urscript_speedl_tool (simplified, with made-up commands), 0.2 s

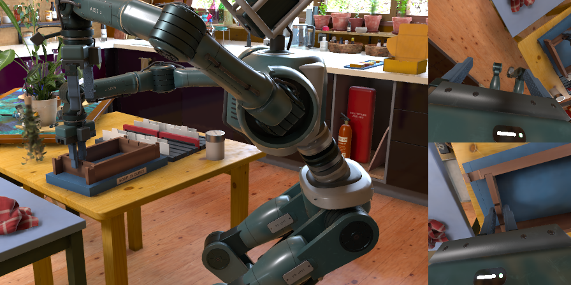R -402 493 1410, 0 100 0, 58 0 81, 18. L -294 234 1104, 0 100 0, 0 0 100, 110. Base. Camera 564, 0 29 96, 100 0 0

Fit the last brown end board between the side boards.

right: speedl(in_tool([0.000, 0.000, 0.000, 0.00, 0.00, 0.00]), a=5)
right: rq_move(196)
left: speedl(in_tool([0.000, 0.000, 0.000, 0.00, 0.00, 0.00]), a=5)
left: rq_move(0)
set_base([0.000, 0.000, 0.00])
